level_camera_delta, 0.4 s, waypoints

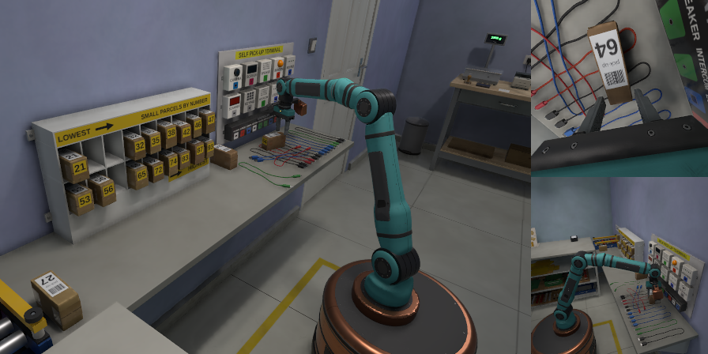R 140 644 1783, 0 100 0, -63 0 78, 51. Base. Camera 728, 4 46 89, 100 -9 0

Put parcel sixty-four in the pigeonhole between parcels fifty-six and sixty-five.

R500531500500500501494 B500500500
